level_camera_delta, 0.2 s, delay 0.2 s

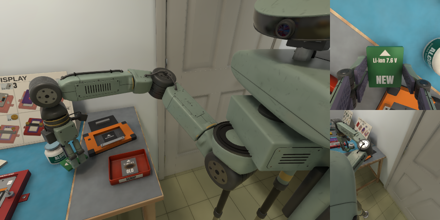R -315 425 382, 0 100 0, -83 0 55, 55. Base. Camera 495, 1 52 85, 100 -1 0

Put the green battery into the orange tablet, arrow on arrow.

R529500548500570499489 B500500500
